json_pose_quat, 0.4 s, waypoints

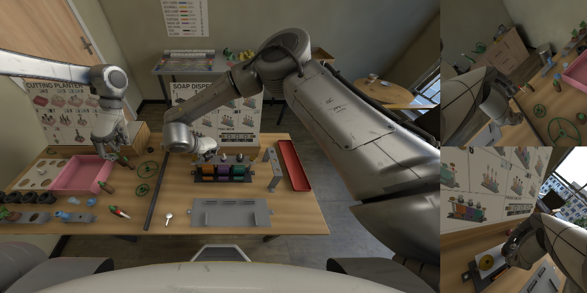R 518 61 155, 3 2 -100, 59 -81 0, 28, tips 15 28 134, 26 72 135, 7 71 135, -11 47 60. L 465 370 273, 0 -1 -100, 97 -22 0, 50, tips 13 -17 134, 25 -84 136, 6 -84 135, -11 -43 71. Base. Head 0 50. Camera 132 3 685, 64 0 -77, 0 -100 0
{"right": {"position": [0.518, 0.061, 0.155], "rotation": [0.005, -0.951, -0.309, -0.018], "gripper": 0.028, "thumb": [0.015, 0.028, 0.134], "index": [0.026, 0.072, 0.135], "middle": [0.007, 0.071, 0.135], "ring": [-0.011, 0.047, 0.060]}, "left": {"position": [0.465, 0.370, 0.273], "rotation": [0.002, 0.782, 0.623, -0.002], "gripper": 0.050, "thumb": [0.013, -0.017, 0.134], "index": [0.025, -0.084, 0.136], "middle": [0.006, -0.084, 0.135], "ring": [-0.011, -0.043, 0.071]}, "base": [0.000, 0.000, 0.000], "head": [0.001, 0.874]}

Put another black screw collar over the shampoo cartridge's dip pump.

{"right": {"position": [0.518, 0.064, 0.154], "rotation": [-0.005, -0.993, 0.117, -0.017], "gripper": 0.013, "thumb": [0.013, 0.047, 0.129], "index": [0.024, 0.061, 0.133], "middle": [0.007, 0.064, 0.133]}, "left": {"position": [0.466, 0.370, 0.272], "rotation": [0.001, 0.783, 0.622, -0.002], "gripper": 0.051, "thumb": [0.013, -0.017, 0.133], "index": [0.026, -0.084, 0.136], "ring": [-0.011, -0.043, 0.070]}, "head": [0.002, 0.873]}
